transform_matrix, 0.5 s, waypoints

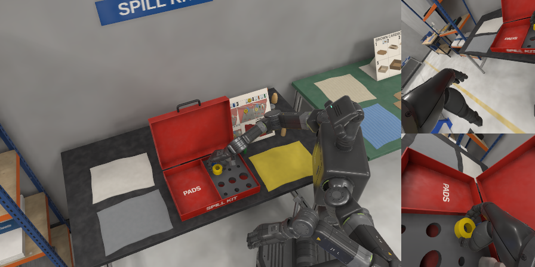R 535 -107 82, 2 -1 -100, 100 1 2, 45, tips 15 16 124, 24 77 125, 6 77 125, -10 43 56, -22 42 51. L 269 397 337, 0 0 -100, -100 0 0, 96, tips 15 12 123, 21 -106 124, 4 -106 125, -13 -107 122, -28 -104 102. Base. Camera 341 983 1484, 17 -68 -71, -98 -19 -5
right matrix: -0.013 1.000 0.016 0.535 1.000 0.013 -0.010 -0.107 -0.010 0.016 -1.000 0.082; gripper: 0.045; thumb: 0.015 0.016 0.124; index: 0.024 0.077 0.125; middle: 0.006 0.077 0.125; ring: -0.010 0.043 0.056; little: -0.022 0.042 0.051
left matrix: 0.000 -1.000 0.000 0.269 -1.000 0.000 -0.002 0.397 0.002 0.000 -1.000 0.337; gripper: 0.096; thumb: 0.015 0.012 0.123; index: 0.021 -0.106 0.124; middle: 0.004 -0.106 0.125; ring: -0.013 -0.107 0.122; little: -0.028 -0.104 0.102
base: 0.000 0.000 0.000

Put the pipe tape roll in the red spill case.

right matrix: -0.012 1.000 0.013 0.534 1.000 0.012 -0.010 -0.107 -0.010 0.013 -1.000 0.069; gripper: 0.031; thumb: 0.015 0.036 0.120; index: 0.024 0.070 0.124; middle: 0.006 0.064 0.122; ring: -0.011 0.042 0.056; little: -0.021 0.041 0.052
left matrix: 0.000 -1.000 0.001 0.269 -1.000 0.000 -0.001 0.397 0.001 -0.001 -1.000 0.337
